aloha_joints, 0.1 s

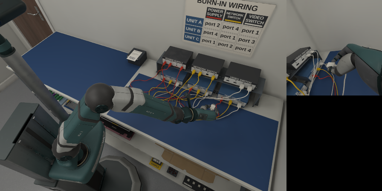R joints -22 35 102 -23 70, 700 300 1042, 38 76 -52, 90 -44 0, 7, tips 16 32 124, 15 63 126, 6 45 62. Torso joints 632. Base. Camera 503 -238 1819, -17 60 -78, 98 14 -10
[-0.386, 0.607, 1.788, -0.398, 1.218, 0.08, 0.016, 0.032, 0.124, 0.015, 0.063, 0.126, 0.006, 0.045, 0.062, 0.632, 0.000, 0.000, 0.000]

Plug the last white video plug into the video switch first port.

[-0.385, 0.606, 1.789, -0.398, 1.217, 0.00, 0.016, 0.039, 0.123, 0.016, 0.056, 0.124, 0.006, 0.045, 0.062, 0.632, 0.000, 0.000, 0.094]
